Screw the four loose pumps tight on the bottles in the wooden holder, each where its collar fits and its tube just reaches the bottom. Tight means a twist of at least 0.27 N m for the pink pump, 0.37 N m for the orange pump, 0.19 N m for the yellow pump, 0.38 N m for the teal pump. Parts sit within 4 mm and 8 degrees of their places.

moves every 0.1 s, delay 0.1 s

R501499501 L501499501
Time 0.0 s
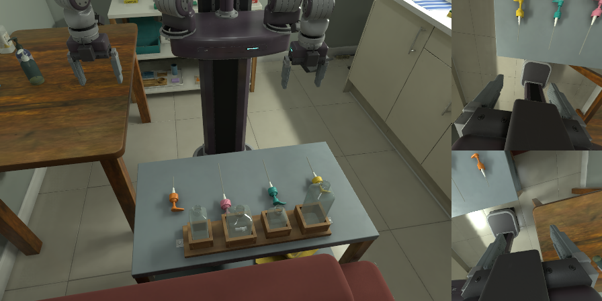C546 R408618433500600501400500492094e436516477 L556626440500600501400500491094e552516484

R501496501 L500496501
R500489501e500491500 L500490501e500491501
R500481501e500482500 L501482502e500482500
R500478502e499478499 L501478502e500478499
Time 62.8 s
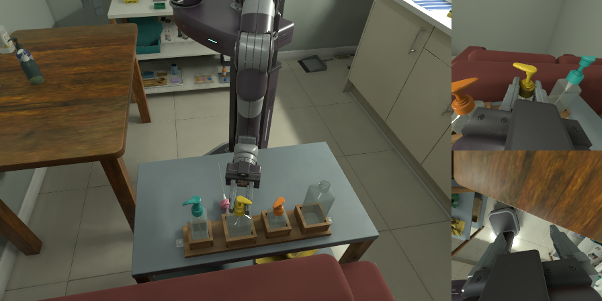C546 R372608541501600500433500574094e425507546 L506664351486519403401501514032e515584410

hold
hold
L501499500500500500537
L501499500503500500500
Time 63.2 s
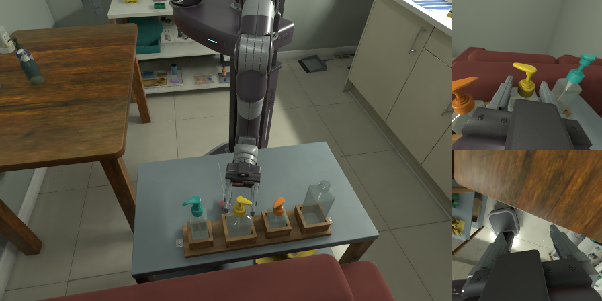C546 R372608542501600500433500574094e425507546 L506664351486518403401501514071e515585411

L501500500507500500500
L500500501514500499500
L500501501521500498500
L500501501527500497500
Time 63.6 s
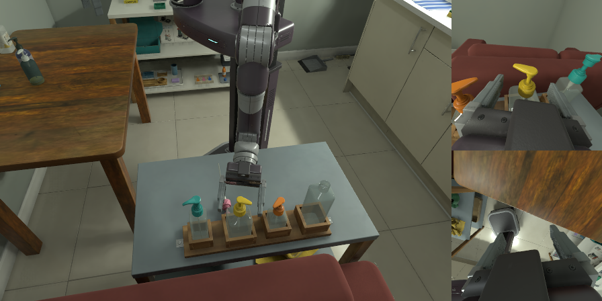C546 R372608541501600500433500574094e425507546 L506665351486532406401500514094e515580410

L501502502530500496500
L501501502532500495500
L501501503533500495500
L500500503533500496500
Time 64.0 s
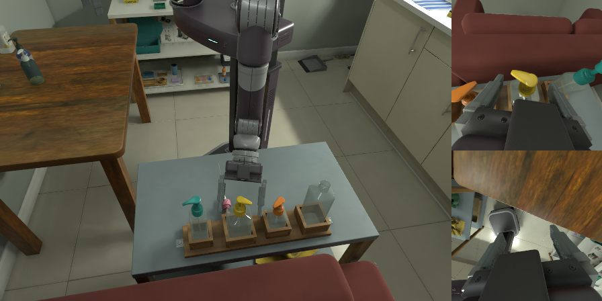C546 R372608542501600500433500574094e425507546 L506666352490568428401500514094e515561409

L500500503533500496500
Re500501500 L501500503532500495500e498489490
L501499503532499496500
L501499503530493498500
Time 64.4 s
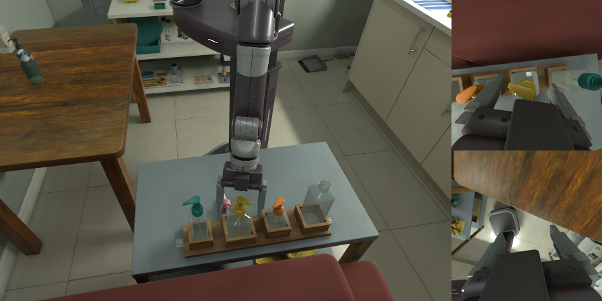C546 R372608542501600500433500574094e425507546 L507666353495594466401500514094e514552407

L501499503526484500500
L501499502518471501500
L501499502512461501500
L500500502506454501500
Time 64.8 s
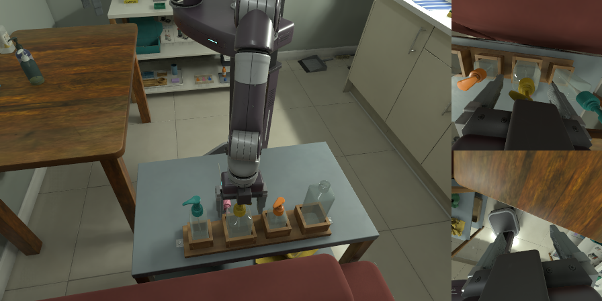C546 R372608541501600500433500574094e425507546 L507666353500600497401499483094e514557403

L500500502502448501500
L500499501500446500500
L501499501499446500500
L500499501499446501500
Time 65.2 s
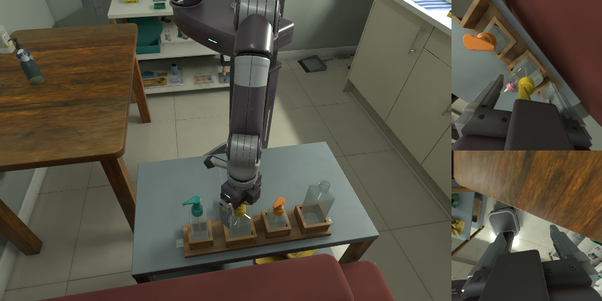C546 R372608542501600500433500574094e425507546 L507666354500600500438501421094e514560403

L500499501500449501500
L501499501500467500500
hold
hold
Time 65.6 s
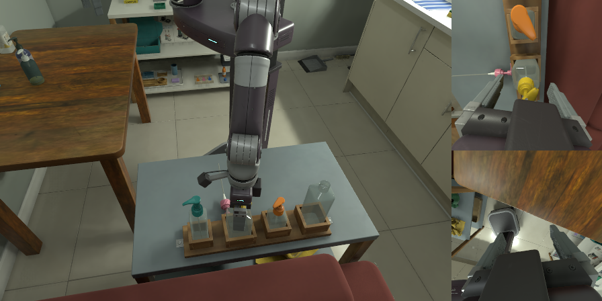C546 R372608542501600500433500574094e425507546 L507666354500600500492500400094e514560403

hold
L500500501500500501460
L500501501500500501460
L501501501500500500460
L501500501500500500460
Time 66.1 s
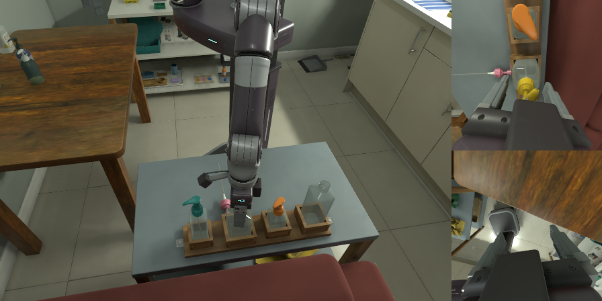C546 R372608542501600500433500574094e425507546 L507666354500600500492500400058e514560403

L500499501500500500460
L500499501500500500490
L500499501500500500490
L500499501500504500490
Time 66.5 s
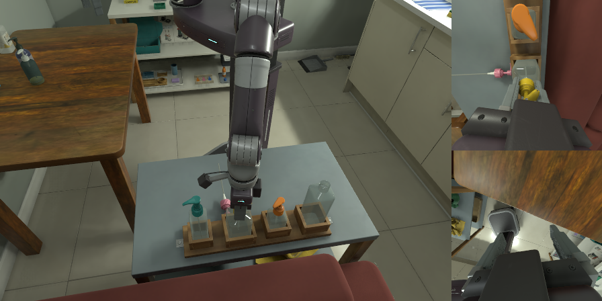C546 R372608542501600500433500574094e425507546 L507667354500600500492500400031e514560403

L500499501500523500500
L500499501500544500500
L500499502500554500500
L501499502500556500500
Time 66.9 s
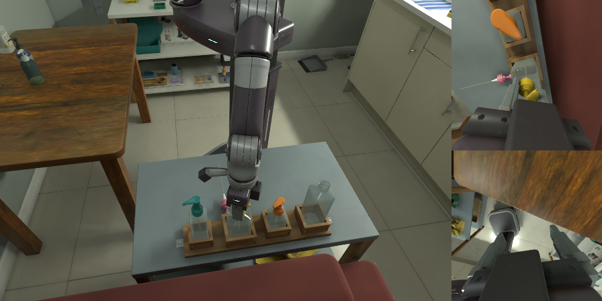C546 R372608541501600500433500574094e425507546 L507667354500600500461500408031e514560403

L501499501500557500500
L500499501500558499500
L500499501499557499500
L501499501499557499500
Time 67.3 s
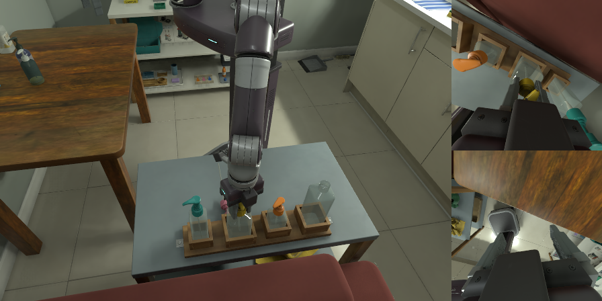C546 R372608541501600500433500574094e425507546 L507667354499600500406500465031e514560403

L501499501499557499500
L501499501499557499500
L501499501499557499500
L501499501499557499500
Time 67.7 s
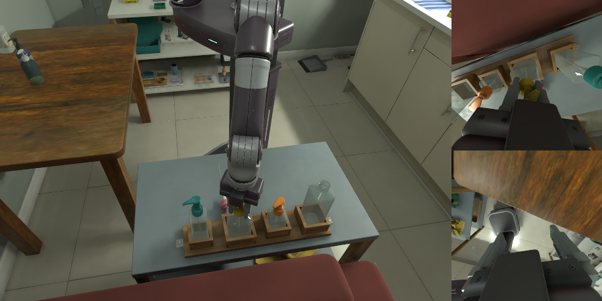C546 R372608542501600500433500574094e425507546 L507667354499600501411499545031e514561403

L501499501499558499500
L501499500499557499500
L501499500499557499500
L501499500498557499500
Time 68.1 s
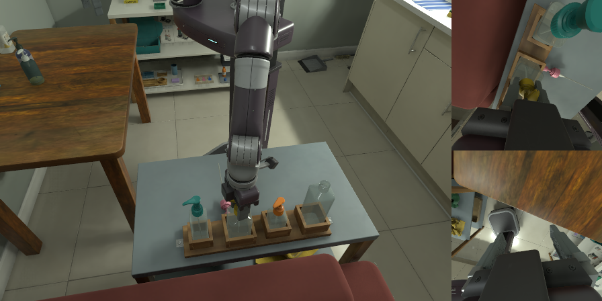C546 R372608542501600500433500574094e425507546 L507667354499600501472499596031e514561403

L501499500498557499500
L501499500499557499500
L501499499499558500500
L501500499499558500500
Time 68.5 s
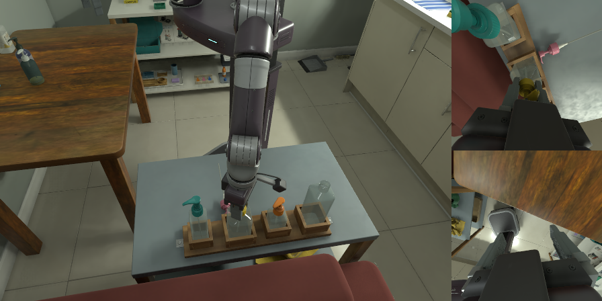C546 R372608542501600500433500574094e425507546 L507667354500600501552499586031e514561403

L501500500498557500500
L501500500498553500500
L500499499499534500500
L500499499499513500540
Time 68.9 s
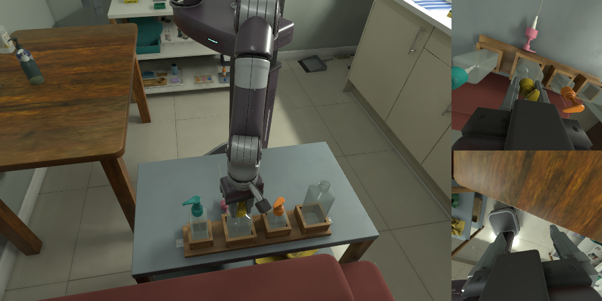C546 R372608542501600500433500574094e425507546 L507667354500600501598500521031e514561403

L500499499499502500540
L501500501499500500540
hold
hold
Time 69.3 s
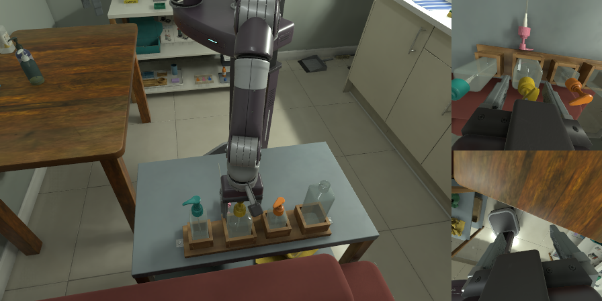C546 R372608541501600500433500574094e425507546 L507667354500600500600500510082e514561403

hold
hold
L500499501
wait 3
L500499501500475501500
L500499501500450501500
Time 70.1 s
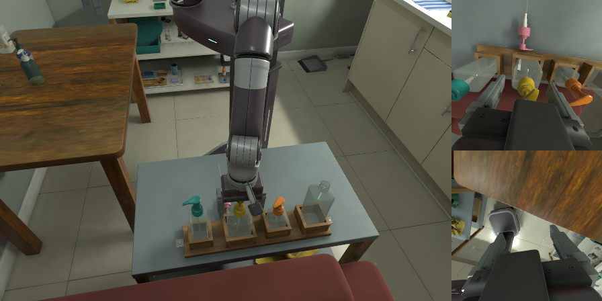C546 R372608542501600500433500574094e425507546 L507667354500600500600500510088e514561403

L501498501500439501500
L500498501500438500500
Re499501500 L500499501500438500500e499498497
L500500501500438501500
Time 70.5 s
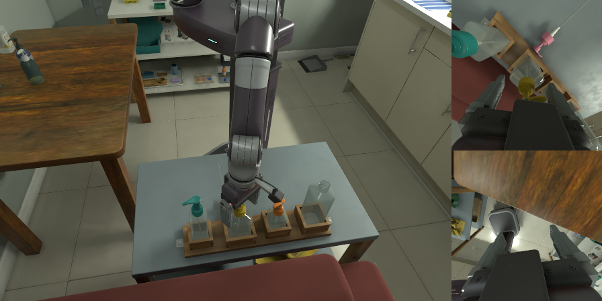C546 R372608542501600500433500574094e425507546 L507667354500600500564500577088e514561403

L501499501500439501500
L501499501501439501500
L500498501501438501500
L500499501500438500500
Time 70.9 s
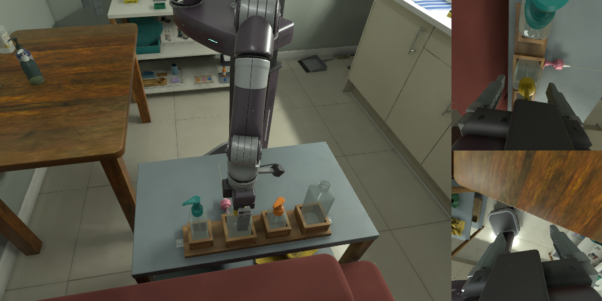C546 R372608541501600500433500574094e425507546 L507667354500600500480500598088e514560402

L500499501500439500500
L500499501500439501500
L501499501500438501500
L501499501500438501500
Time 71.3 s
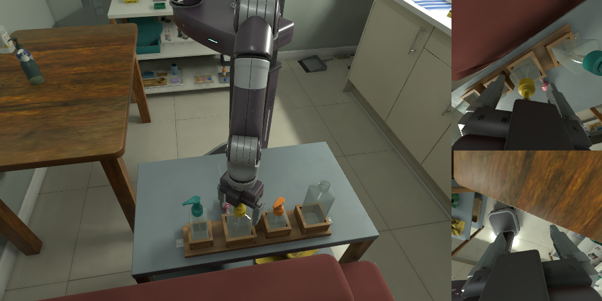C546 R372608542501600500433500574094e425507546 L507667354500600500411500546088e514560402

L500499501500438501500
L500499501500439501500
L500499501500438501500
L501499501500438501500
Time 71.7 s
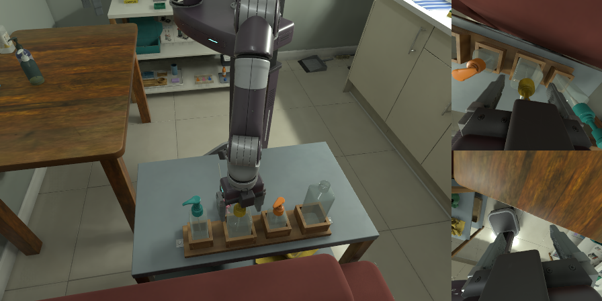C546 R372608542501600500433500574094e425507546 L507667354500600500408500460088e514560402

L501498501500439501500
L500498501500439501500
L500499501501438500500
L500500501501438500500
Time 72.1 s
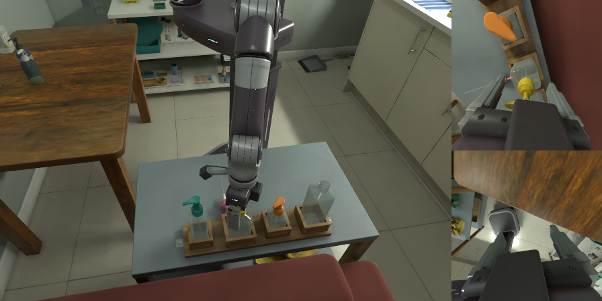C546 R372608542501600500433500574094e425507546 L507667354500600500474500404088e514560402

L500499501500439501500
L500499501499438501500
L501499501500439500500
L501499501500442500460
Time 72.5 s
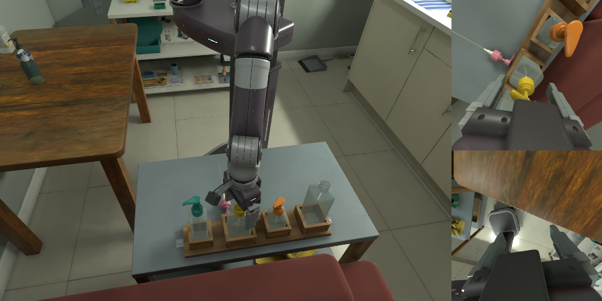C546 R372608541501600500433500574094e425507546 L507667354500600500559500419088e514561402

L500499501500463500460
L500499501500486500460
L500499501500498500460
L501499501500500500460
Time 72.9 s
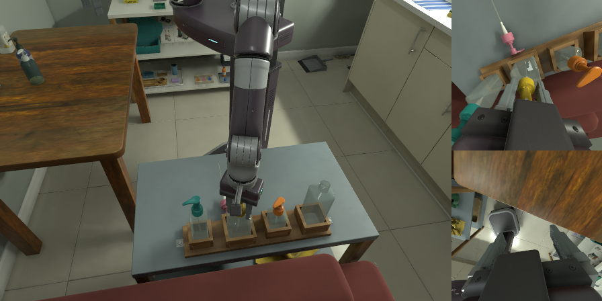C546 R372608542501600500433500574094e425507546 L507667354500600500593500462040e514561402

hold
L501499501500504500500
L500499501499524500500
L500499501499545500500
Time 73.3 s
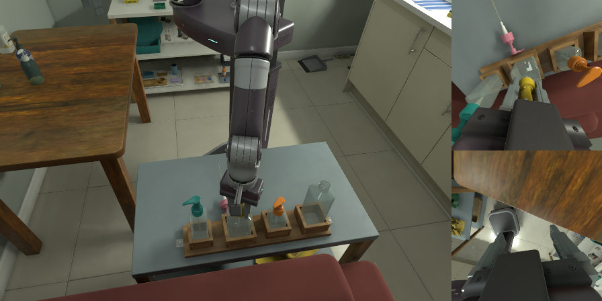C546 R372608542501600500433500574094e425507546 L507667354500600500592500461031e514561402

L501499501500556500500
L501499501500558499500
L501499501500558499500
L501499501499558499500
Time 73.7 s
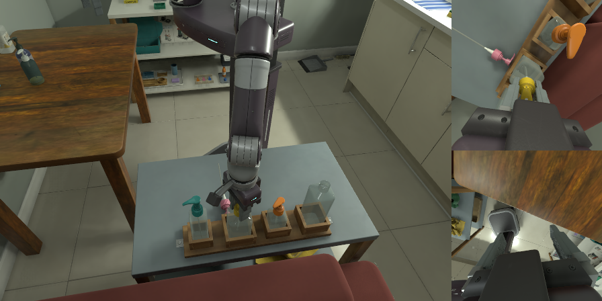C546 R372608542501600500433500574094e425507546 L507667354500600500543500410031e514561403

L501499500499558499500
L501499500500559499500
L501499500499558499500
L501499500499558499500
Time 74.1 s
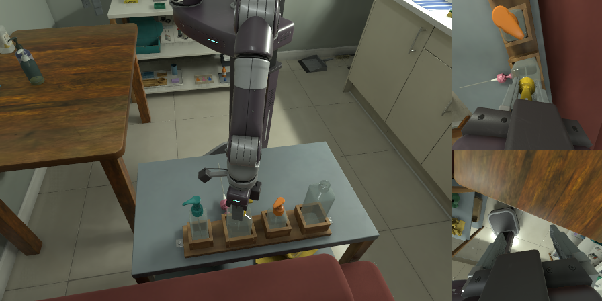C546 R372608542501600500433500574094e425507546 L507667354499600501462500407031e514561403

L501499500499558499500
L501499500499559499500
L501499500499559499500
L501499499499559499500
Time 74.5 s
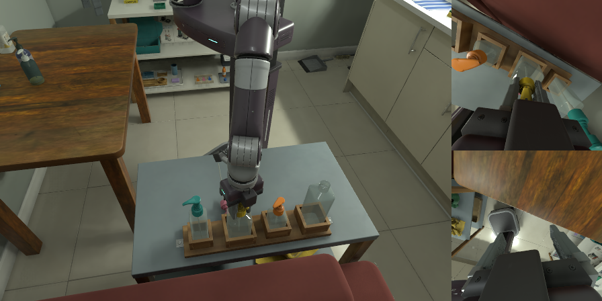C546 R372608542501600500433500574094e425507546 L507668354499600501406500466031e514561403

L501499499499558499500
L501499500498557500500
L501499500498558500500
L500499500499559499500
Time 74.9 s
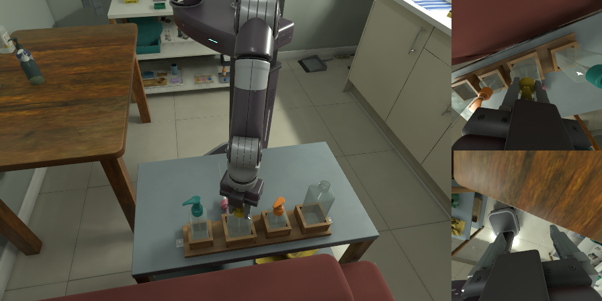C546 R372608542501600500433500574094e425507546 L507668354500600501412499547031e514561403

L500499500499560499500
L501499501499558499500
L501499501499539499500
hold
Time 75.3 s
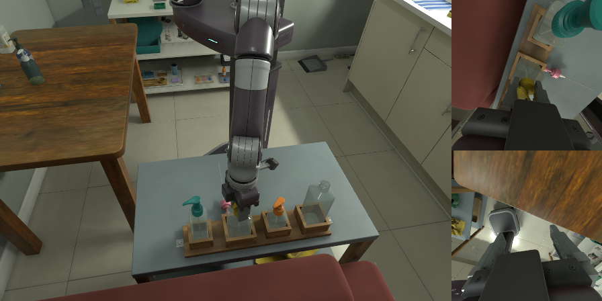C546 R372608542501600500433500574094e425507546 L507668354499600501472499596031e514561403

hold
hold
hold
L501499500499499500500
L501499500499494500500
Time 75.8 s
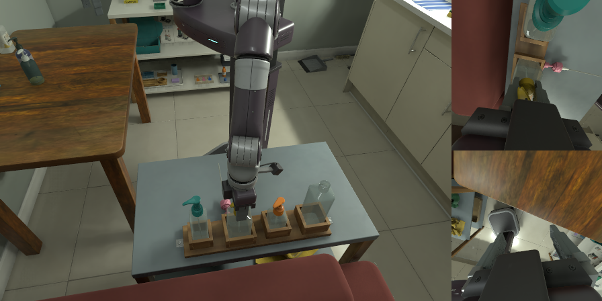C546 R372608542501600500433500574094e425507546 L507668354499600500484500599031e514561403

L501499500500493500500
L501499501500495499538
hold
L500499501
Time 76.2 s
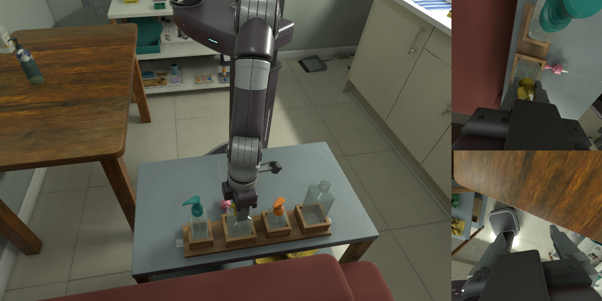C546 R372608542501600500433500574094e425507546 L507668354500600500477500597033e514561403

hold
L500497501
L501488501500499500500
L501476501500498500500
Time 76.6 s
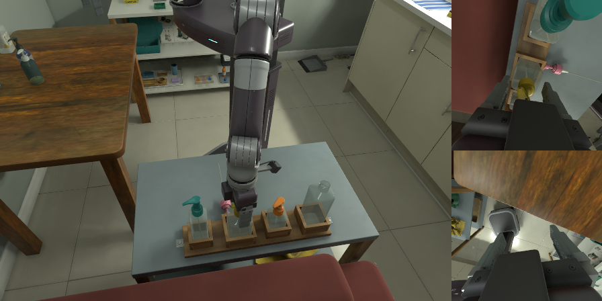C546 R372608542501600500433500574094e425507546 L507667354500600500476500597069e514561403

L500461504500492501500
L498452507500484501500
L496451512500475500500
L493460517500469500500
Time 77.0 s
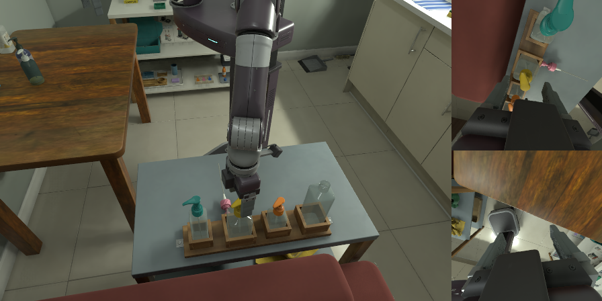C546 R372608541501600500433500574094e425507546 L507653355499600500465500594069e514549406

L492478521500466500500
Re499501500 L491496523499465501500e493482508
L490518524498465501500
L490535524498465501495
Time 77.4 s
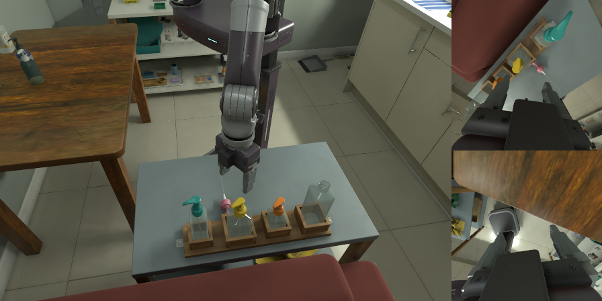C546 R372608542501600500433500574094e425507546 L503643362500600498426502568069e512537412

L490550524498466501500
L491557523497466502496
L492561522497466502500
L493558519497468503500
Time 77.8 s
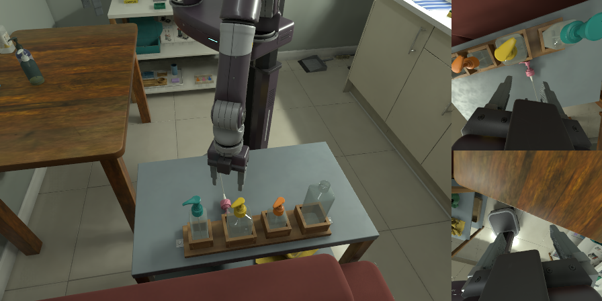C546 R372608542501600500433500574094e425507546 L499662372501600495403502524060e507545410

L495544513497477502500
L497528508498485502500
L499513504498492501500
L500505502
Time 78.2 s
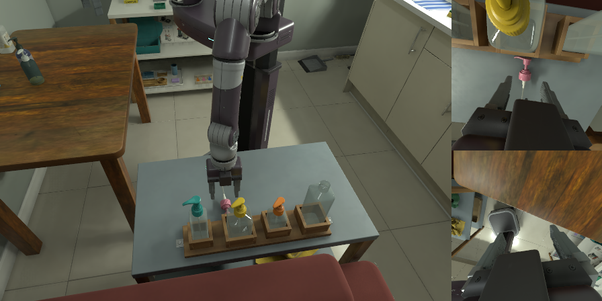C546 R372608541501600500433500574094e425507546 L497682378501600492401500489060e504560407

L500501501
L500500501500500500500
hold
hold
L502506500
